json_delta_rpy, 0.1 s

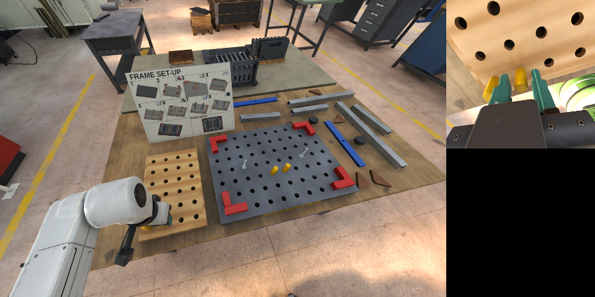R 629 348 38, 0 0 -100, -16 -99 0, 33. Base. Head -12 55. Camera 513 180 541, 56 -12 -82, -21 -98 0

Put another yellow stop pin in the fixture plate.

{"arm": {"position": {"x": -0.4, "y": 0.0, "z": -2.6}, "grip": 0.09}}
